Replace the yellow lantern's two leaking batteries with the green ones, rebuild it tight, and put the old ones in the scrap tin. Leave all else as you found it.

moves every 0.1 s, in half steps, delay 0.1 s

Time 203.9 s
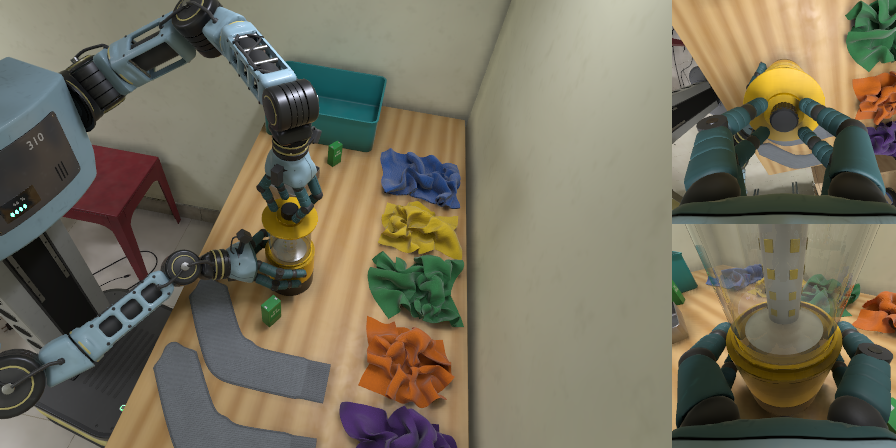C549 R489698393589527538540500408106t519439631i519561631m481559631r481441631e387685317 L490659394500600501587501452028t519522631i519478630m481478630r481522630e445605456

Rt500534500i500450498m500451497r500548497 Lt500484495i500522492m500522492r500478492
Rr500548497 Lt500501501i500499501m500499501r500501501
L496500499t500507502m500492503r500508503
Lm500486504r500513504
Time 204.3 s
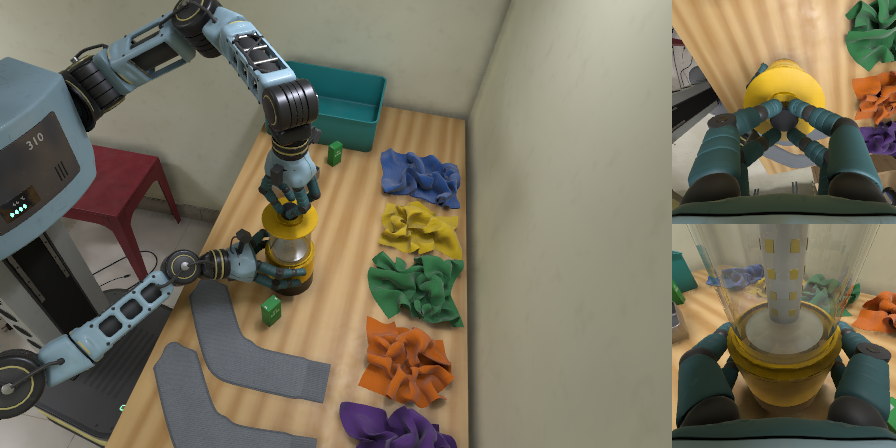C549 R489698393589527538540500408098t519444631i519558631m481557632r481444632e387685317 L490659394500600501587501452010t519515630i519488628m481488628r481513628e445605456

R498498499502500499500 Lr500511503
L498500499m500498500r500503500
Lr500499500
L496500499
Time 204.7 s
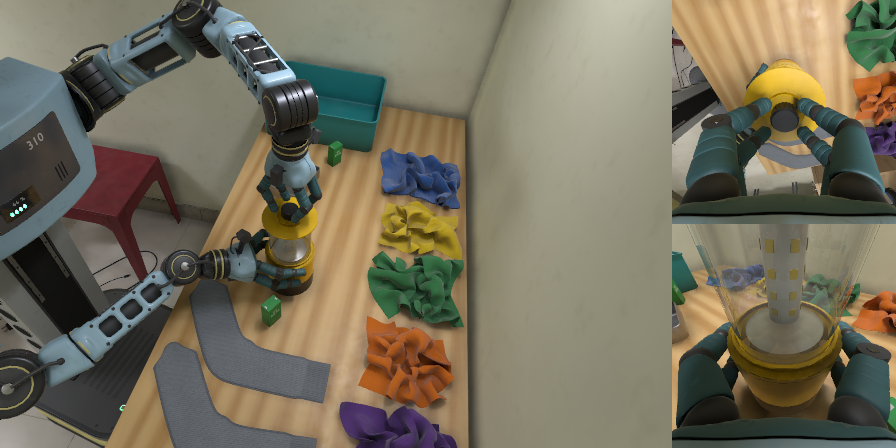C549 R489698393589527538539500408098t519444631i519558631m481557632r481444632e387685317 L490659394500600501587501452026t519521631i519479631m481478631r481522631e445605456

hold
R498500499
hold
R498502499
R498504499
hold
R498506499
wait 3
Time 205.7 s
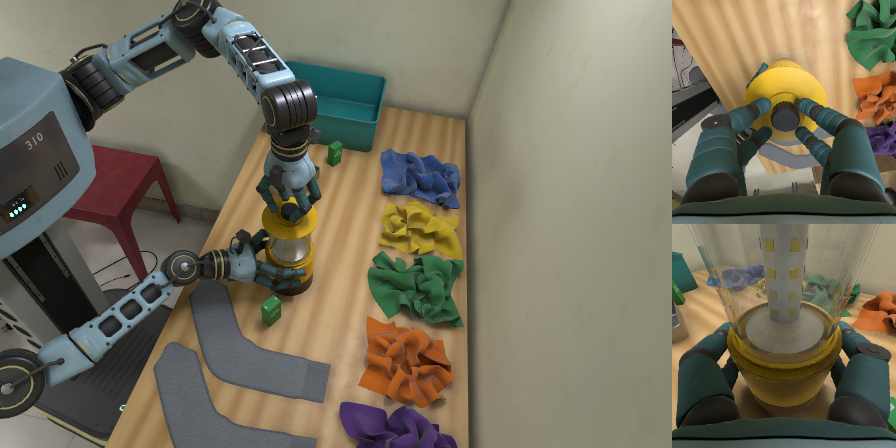C549 R489698393589526538540500408098t519444631i519558631m481557632r481444632e387685317 L490659394500600501587501452026t519521631i519479631m481478631r481521631e446605456

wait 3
L500504500t500495500i500505500m500505500r500494500
L501506498499498498500
L501506498499494498500t500495500i500505500r500494500
L500504500498490499500t500495500i500505500m500505500r500494500
L498500499500486500500t500495500i500505500m500505500r500494500
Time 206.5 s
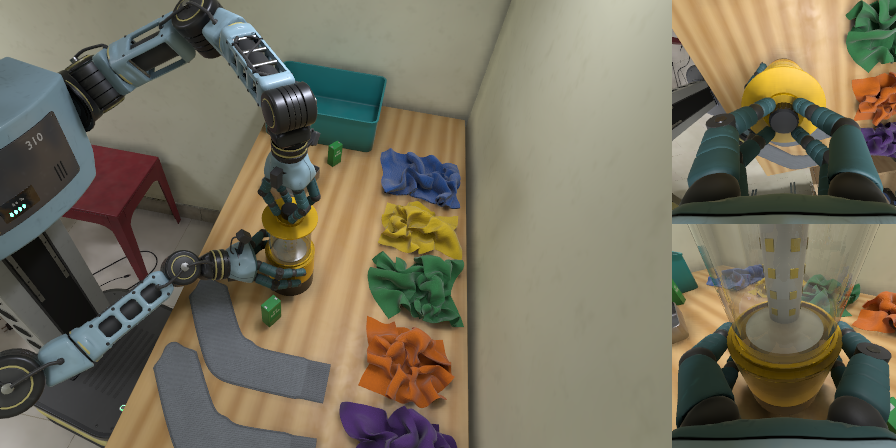C549 R489698393589526538540500408098t519444631i519558631m481557632r481444632e387685317 L490660393501600500589499454015t519515631i519484631m481483631r481515632e446606456

L498500501500482500500t500495500i500505500r500494500
L498500499500480500500t500495500i500506500m500499500r500499499
L498500501500472500500t500495500i500500499m500499500r500500499
L498500499500440500500t500498499i500504498m500505498r500493497
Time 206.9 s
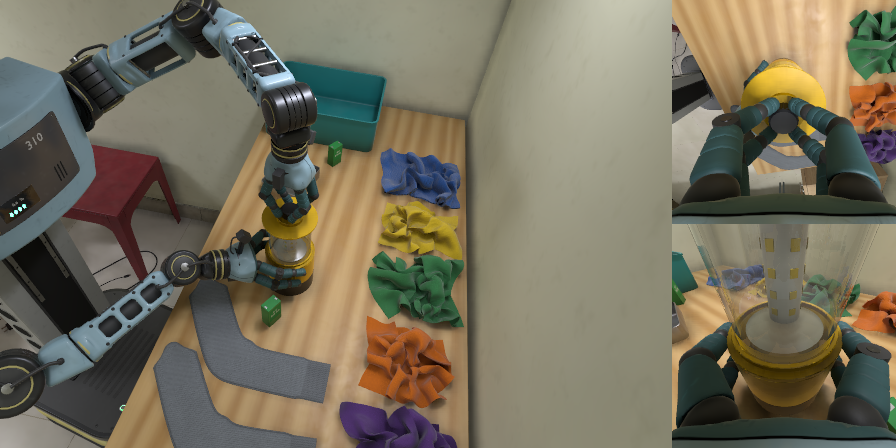C549 R489698393589526538540500408098t519444631i519558631m481557632r481444632e387685317 L490660393500600500594500465007t519511632i519488632m481484631r481513632e446606456

L498498499500402500500t500495497i500510496m500511497r500487496
L498498499500374500500t500494496i500512495m500512496r500486495
L498498501498362499500t500493496i500512495m500511496
L498498501498358499500t500492496i500513494m500512495r500486494
